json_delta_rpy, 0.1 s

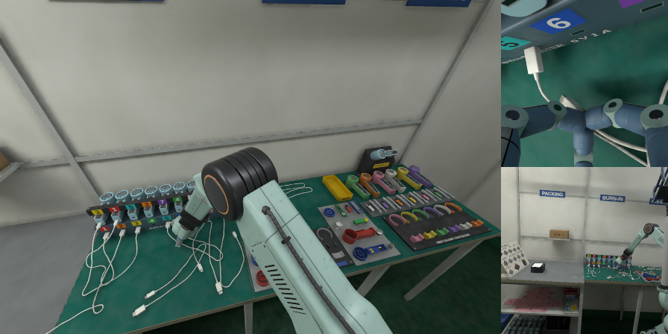R 610 200 34, 44 28 -85, -73 -44 -52, 0, tips 0 -7 131, 8 4 133, -8 4 133. Base. Camera 50 169 731, 71 -38 -59, -47 -88 0

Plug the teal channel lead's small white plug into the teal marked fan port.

{"arm": {"position": {"x": -0.5, "y": -0.5, "z": 0.7}}}
